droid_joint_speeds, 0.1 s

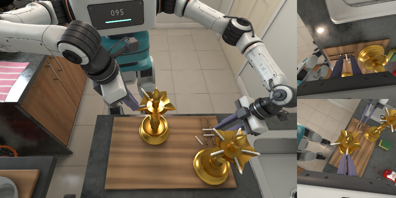R joints 108 20 -92 80 -63 82 -37, 489 -1 251, -4 32 -95, 99 12 0, 4. L joints 79 43 -82 48 -70 89 81, 563 324 62, -9 -43 -90, 98 -21 0, 27. Torso joints 378. Base. Camera 781 -15 675, -58 12 -81, 21 98 -1

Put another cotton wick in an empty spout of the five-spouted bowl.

[-0.06, 0.02, -0.03, 0.05, -0.05, -0.07, 0.00, 1.00, 0.00, 0.00, 0.00, 0.00, 0.00, 0.00, 0.00, 0.79, 0.000, 0.000, 0.000, 0.00]
